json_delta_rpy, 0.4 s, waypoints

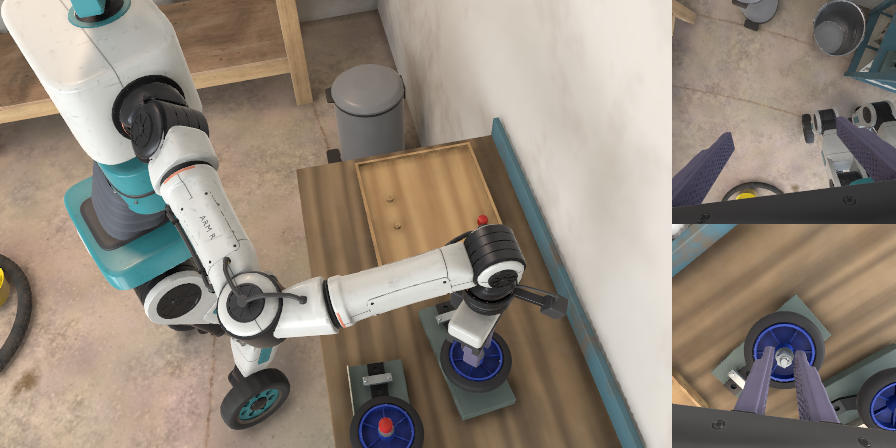R 270 -690 107, 0 0 -100, -94 -35 0, 25. L 319 315 253, 0 0 -100, 0 -100 0, 128. Base. Camera -67 -951 994, 27 53 -80, 81 -57 -10

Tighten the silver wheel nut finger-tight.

{"right": {"position": {"x": -0.2, "y": 0.0, "z": -0.1}, "rotation": {"roll": 0.0, "pitch": 0.0, "yaw": 10.2}}, "left": {"position": {"x": 0.0, "y": 0.0, "z": -0.1}}, "base": {"forward": -0.1, "left": 0.0, "turn_left": 0.0}}
